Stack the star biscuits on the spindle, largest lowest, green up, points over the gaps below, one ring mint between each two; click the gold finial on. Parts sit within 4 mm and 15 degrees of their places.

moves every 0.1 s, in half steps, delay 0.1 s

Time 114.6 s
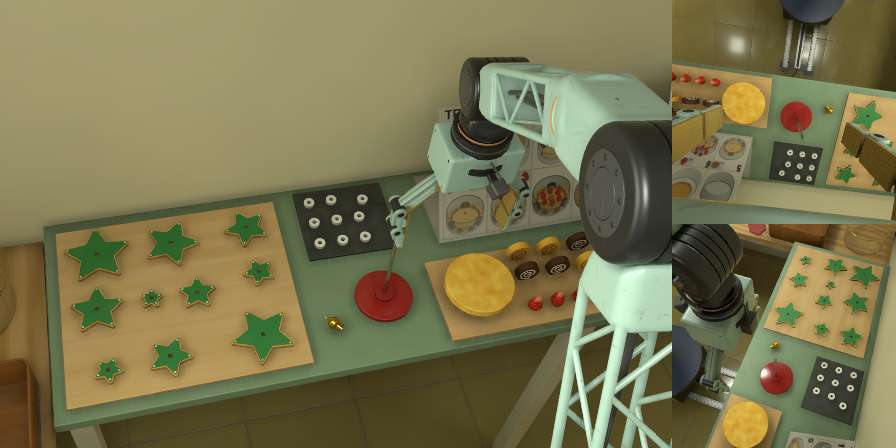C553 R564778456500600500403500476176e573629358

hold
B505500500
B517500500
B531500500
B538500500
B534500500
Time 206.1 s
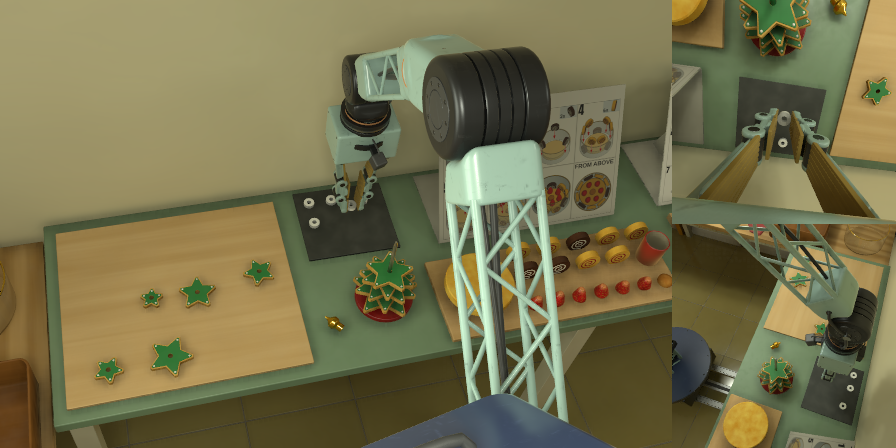C553 R528818505499600502403500476021e550660413

R530408439
R538422427
R544440414
R549462406
R551482402
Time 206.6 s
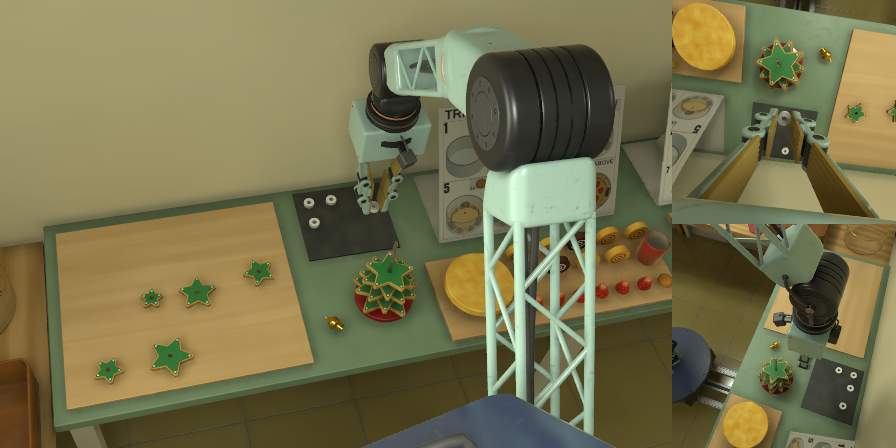C553 R538800485499600502403500476021e557642393

R545496412
R534502434
R521502461
hold
hold
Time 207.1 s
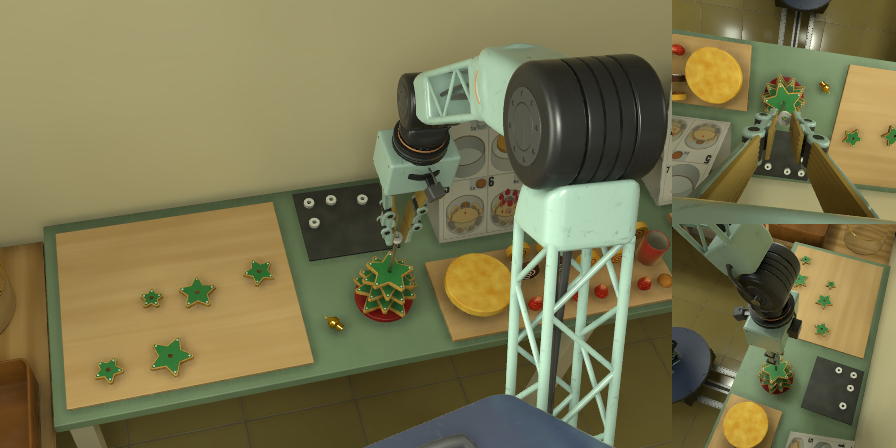C553 R545799471500600501403500476021e561635384

hold
hold
R501508498
R500518500
R500532500
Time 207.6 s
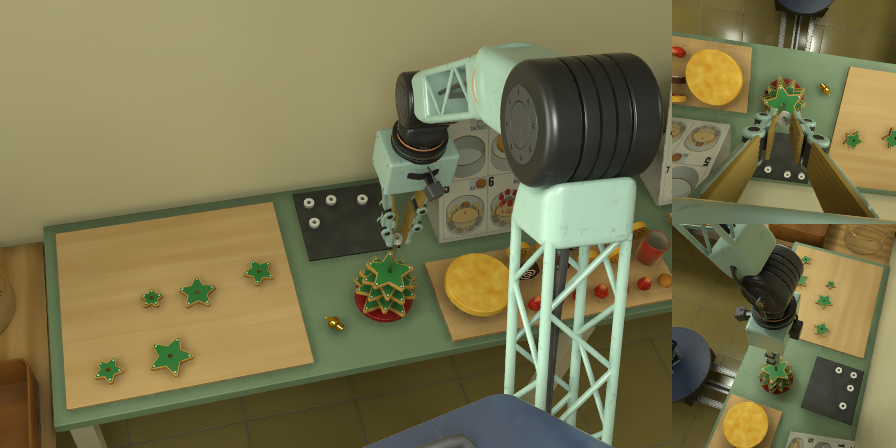C553 R545801471500600500403500476021e561636385

R500544500
R500562500
R499576502
R499582502
R500578500
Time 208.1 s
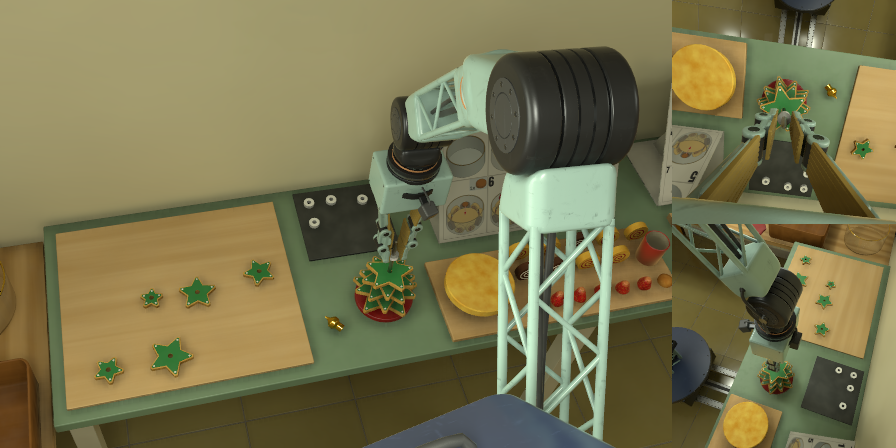C553 R545817471500600499403500476021e559643396

R501558498
R500536500
R500514500
hold
hold
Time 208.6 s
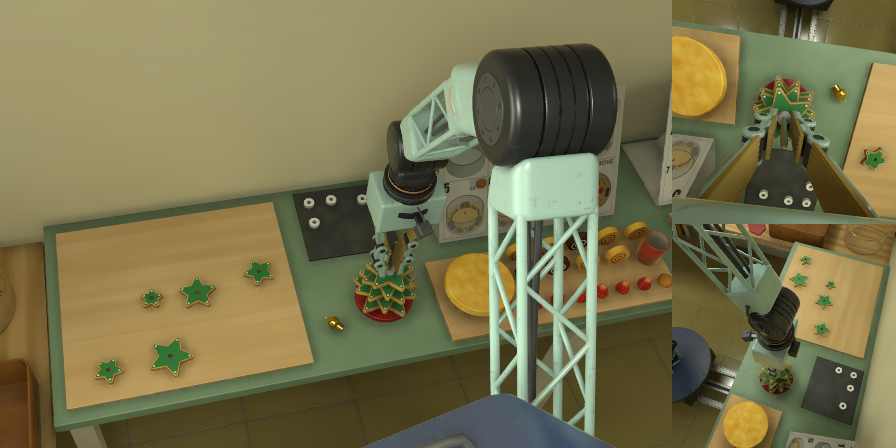C553 R545826471500600500403500476021e558647401

R500502500500498500540
R500502500500498500540
R500502500500500500540
R500500500500502500540
R500502500500500500540
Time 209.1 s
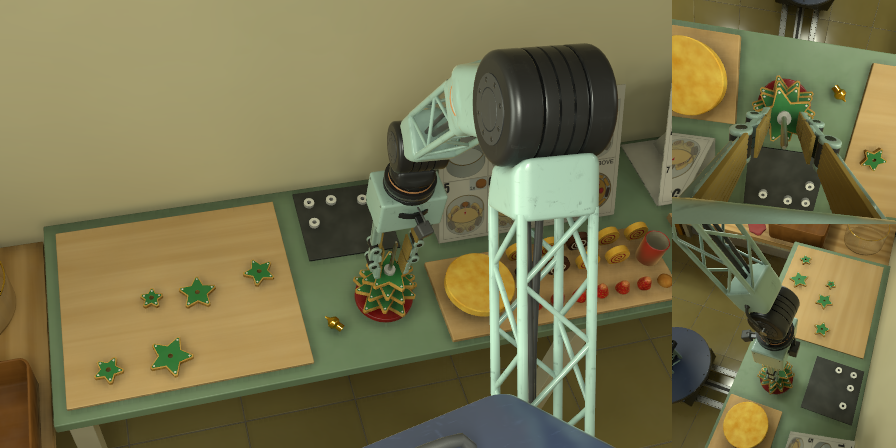C553 R545826471500600500403500476059e558647401

R500502500500500500529
hold
hold
hold
hold
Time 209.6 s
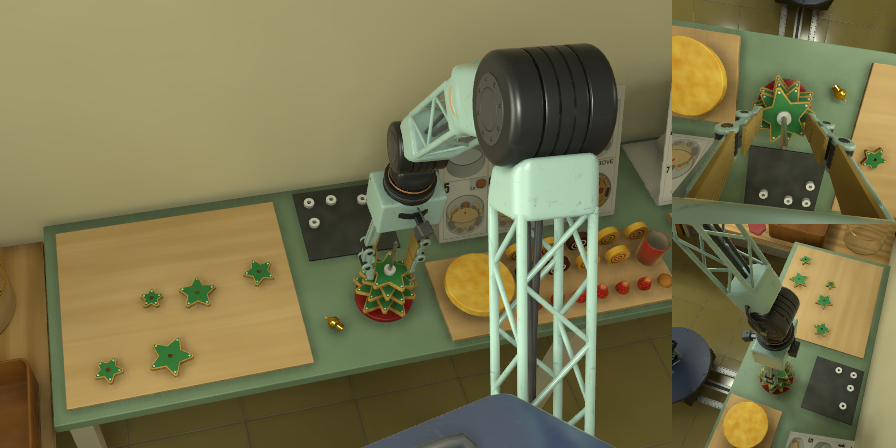C553 R545826471500600500403500476084e558647401

hold
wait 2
R500498500
R500488500
R500472500
R495464516
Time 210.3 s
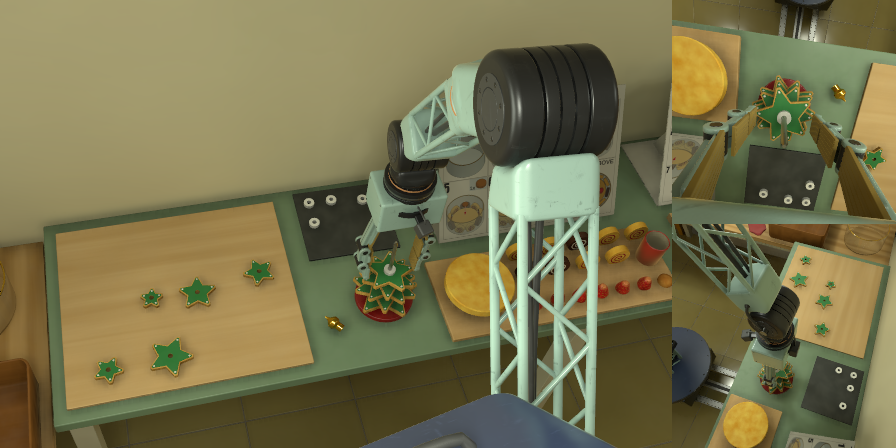C553 R545824471500600500403500476088e558646399

R484468542
R464482553
R438496536
R417506506
R405514474502502501500
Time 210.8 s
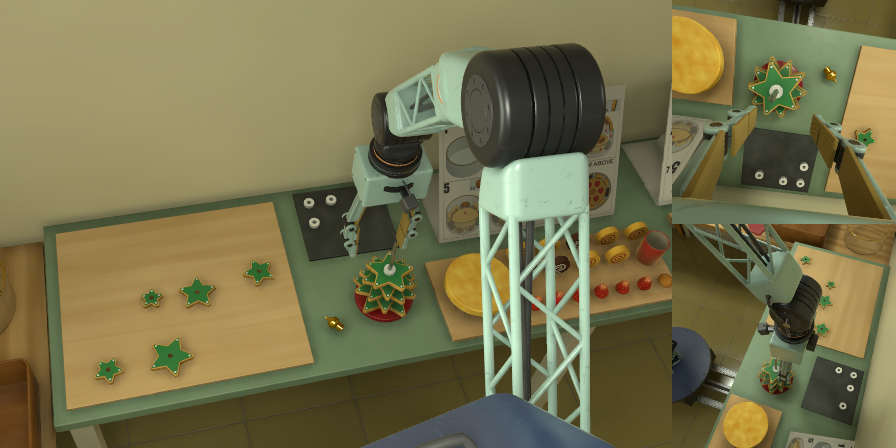C553 R534819479500600499403500476088e552648401

R402518453502504501500
R403518444502504501500
R400518445502506501500
R400518445501506503500
R400518445498506503500
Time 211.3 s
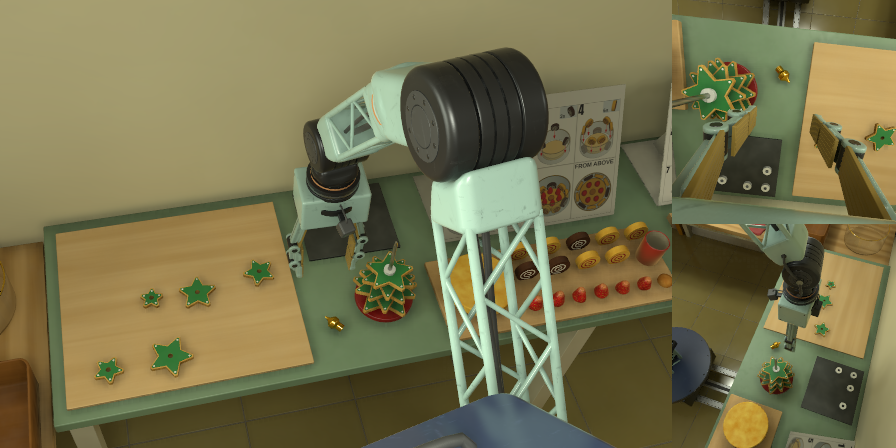C553 R508824466501600501402502480088e536648396

R403518444498506503500
R402518446498508503500
R400518445498508503500
R402518446498508503500
R402518446500508504500
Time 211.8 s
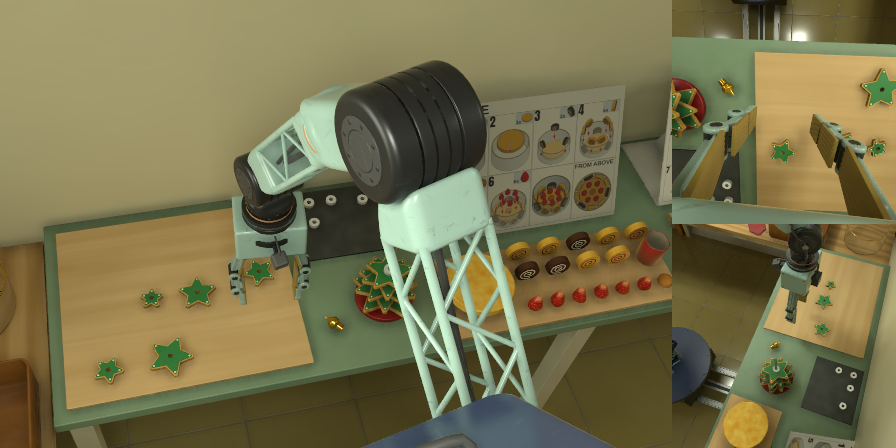C553 R482829452502600500401502487088e520651390

R402516446500508504500
R400518445498506503500
R402518446498506503500
R403518447
R418514454498504503500
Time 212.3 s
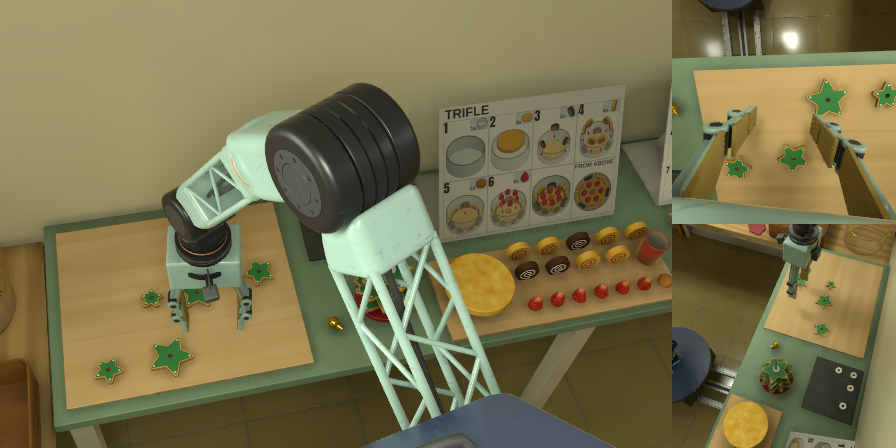C553 R459833440502600501400502493088e507654385

R439512465
R464508482
R485502493500500504500
hold
hold
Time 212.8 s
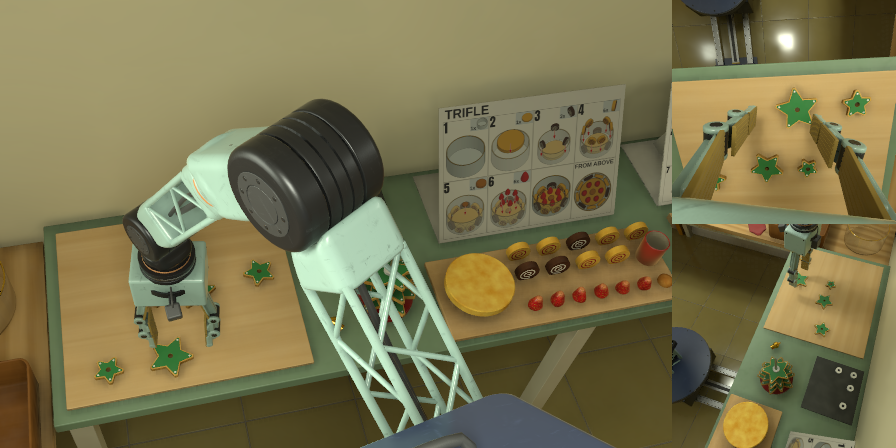C553 R448835433501600501400501494088e498657381

hold
R492510497
R485520493
R479532491
R479538491
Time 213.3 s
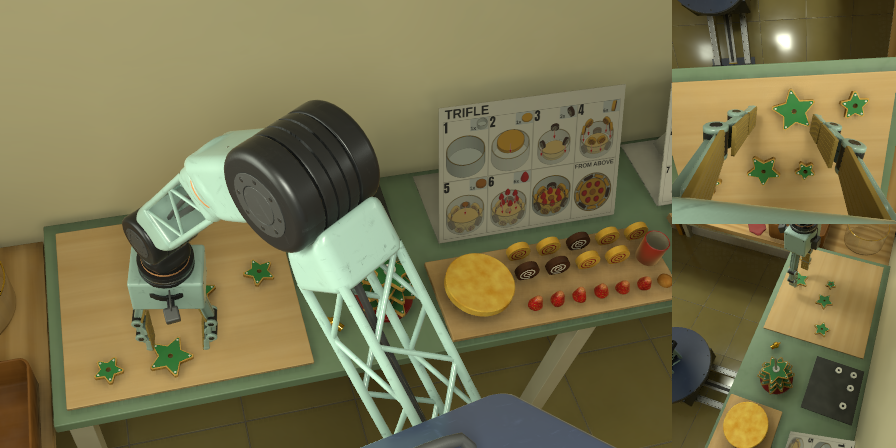C553 R446838432500600500400500494088e496659382

R484544495
R492544497
R498534499
R498526499
hold
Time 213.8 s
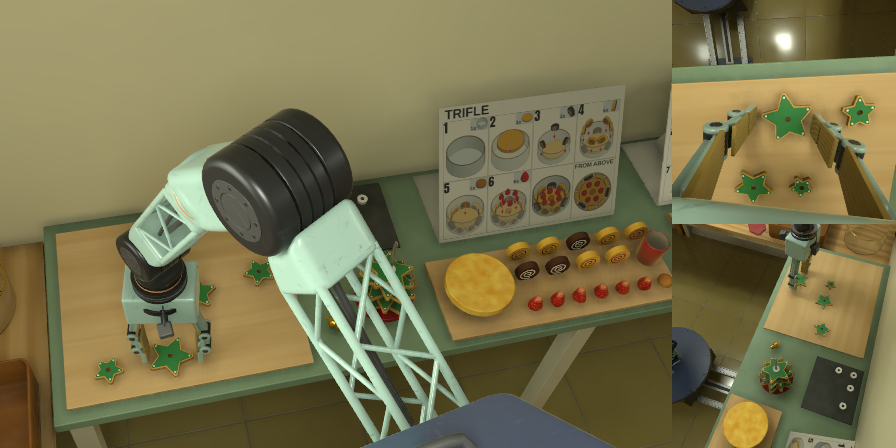C553 R443848431500600500400500494088e490665385

R500504500
hold
hold
R500500500500500500484
hold
hold
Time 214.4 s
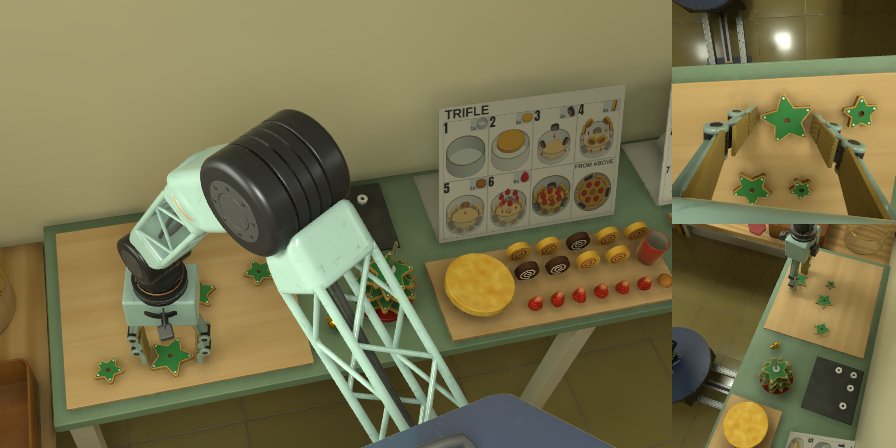C553 R443849431500600500400500494083e490665386

hold
R500498500500500500496
R502482501
R508464503
R533448512
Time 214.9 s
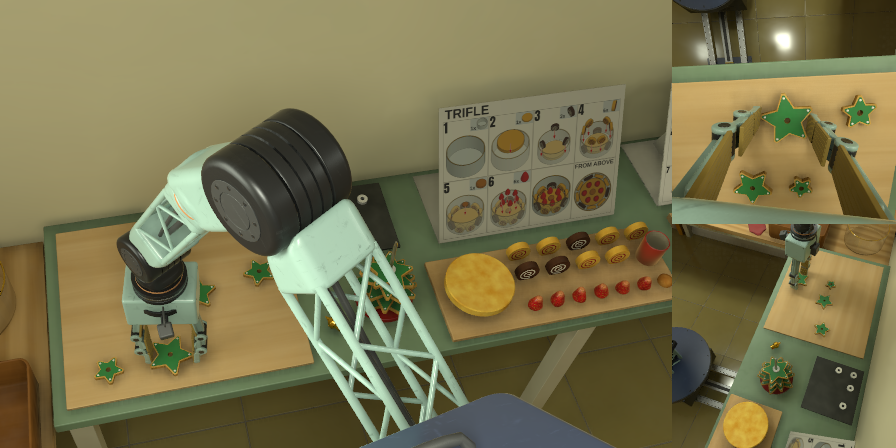C553 R444845432500600500400500494075e492663384

R561442523500502500500
R582440532497506501500
R590442534498510499500
R591446535499512497500
R593444537499514497500
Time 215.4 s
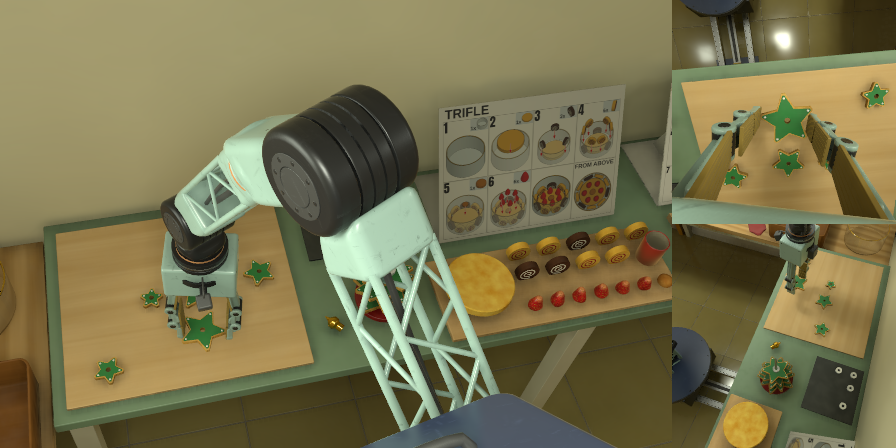C553 R464830439498600501400498500075e510651384

R594442535498514496500
R593444537498516496500
R593444537499518494500
R593444537500518496500
R593444537500518496500
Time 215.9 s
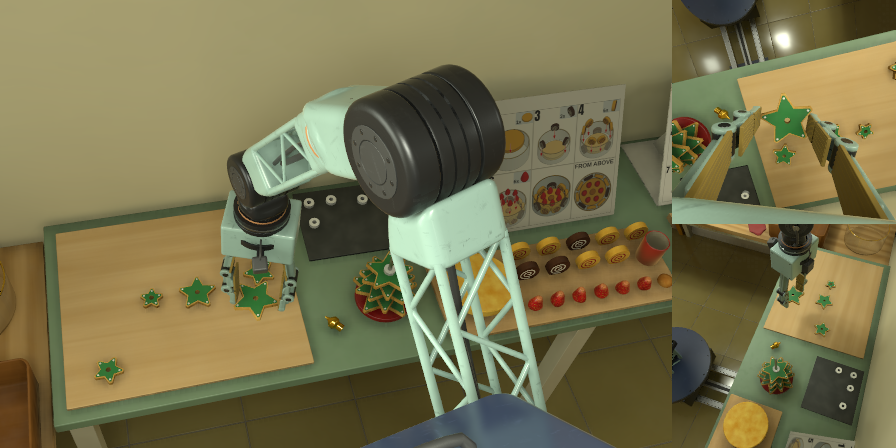C553 R488815448498600500401498515075e529641382

R595446538500518496500
R595446538499518494500
R596450536499516497500
R599458538499516497500
R603466540500514496500
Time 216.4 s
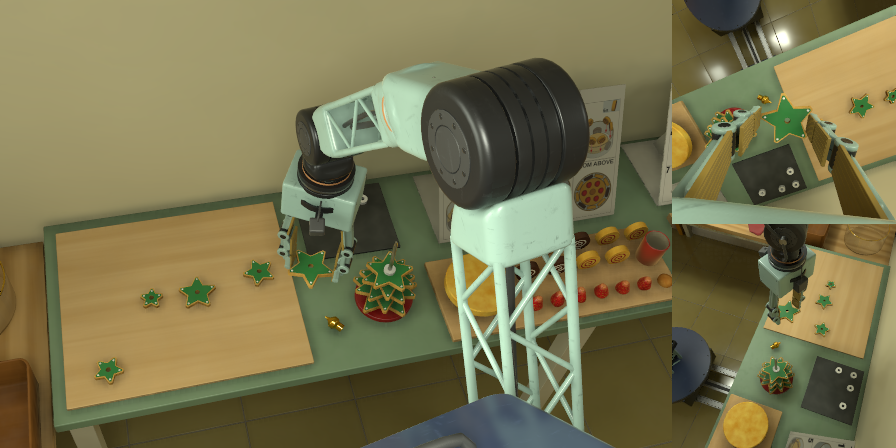C553 R513802457498600500404498529074e546635379

R604476541500512496500
R604486541500512496500
R606496542
R601502539500504496500
R580504531
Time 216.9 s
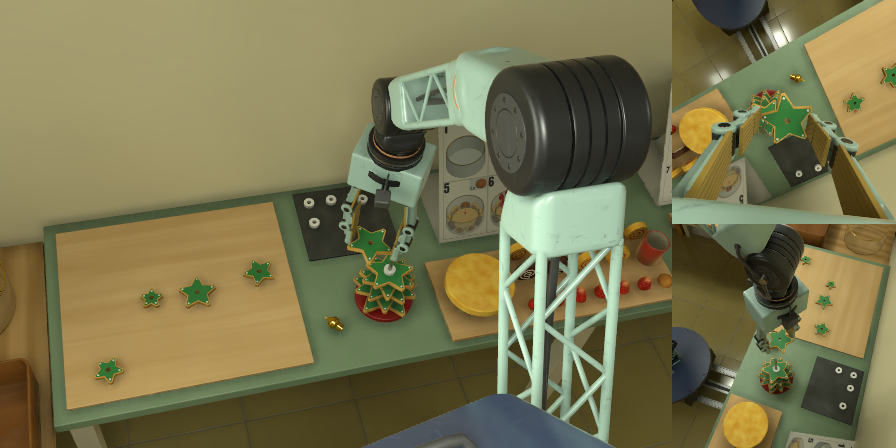C553 R539799468498600499407498537074e559635382

R552504522
R524502511
hold
R500500500
hold
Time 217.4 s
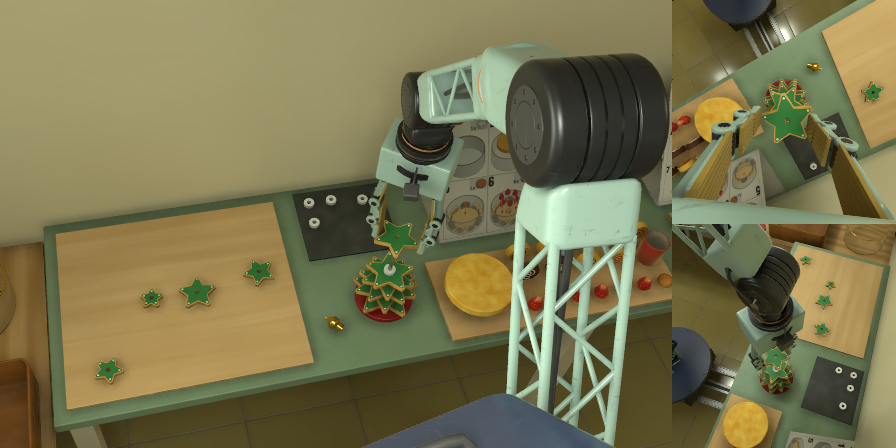C553 R546799470500600500407500537074e562635384

hold
R499508502
R500518500500498500500
R500528500
R500538500
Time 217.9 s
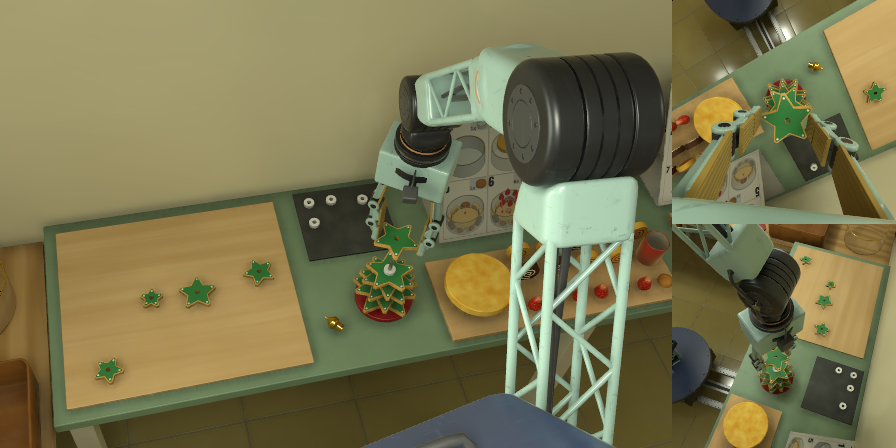C553 R546802470500600500407500536074e562637386

R500556500
R500572500
R498578499
R500572500
R500552500
